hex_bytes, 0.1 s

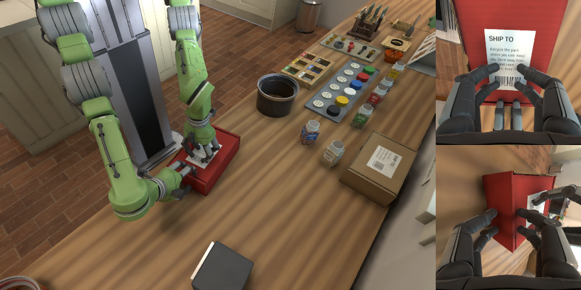R -103 662 415, 37 67 65, 35 -74 57, 33, tips 18 -27 148, 18 22 147, -18 24 147, -18 -27 148. L -57 640 495, -1 100 1, 86 1 -51, 28, tips 19 21 146, 18 -23 147, -18 -23 147, -18 19 146. Base. Camera 727, 0 77 64, 100 0 0

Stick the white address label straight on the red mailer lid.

800800800800800800CB38008008008007FA7F480080080080080D7FB800800800800800800C0680080080080080080080080080080080D801800800800
